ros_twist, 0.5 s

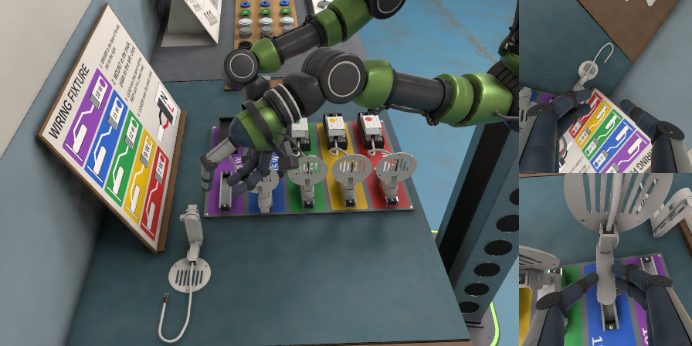R 444 194 71, 2 58 -81, 99 9 8, 18, tips 0 -18 144, 12 16 145, -12 18 145. L 482 391 250, 51 20 -84, 62 59 52, 40, tips 0 29 145, 12 -28 146, -12 -28 146. Base. Camera 339 898 764, 12 -72 -69, -99 -14 -3

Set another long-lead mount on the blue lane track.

right_twist: {linear: {x: 0.005, y: -0.057, z: 0.004}, angular: {x: 0.07, y: -0.13, z: 0.18}}
right_gripper: {position: 0.003}
right_thumb: {thumb_x: 0.000, thumb_y: 0.000, thumb_z: 0.000}
right_index: {index_x: 0.000, index_y: 0.000, index_z: 0.000}
right_middle: {middle_x: 0.000, middle_y: 0.000, middle_z: 0.000}
left_twist: {linear: {x: 0.000, y: 0.000, z: 0.000}, angular: {x: 0.00, y: 0.00, z: 0.00}}
left_gripper: {position: 0.040}
left_thumb: {thumb_x: 0.000, thumb_y: 0.000, thumb_z: 0.000}
left_index: {index_x: 0.000, index_y: 0.000, index_z: 0.000}
left_middle: {middle_x: 0.000, middle_y: 0.000, middle_z: 0.000}
cmd_vel: {linear: {x: 0.000, y: 0.000}, angular: {z: 0.000}}
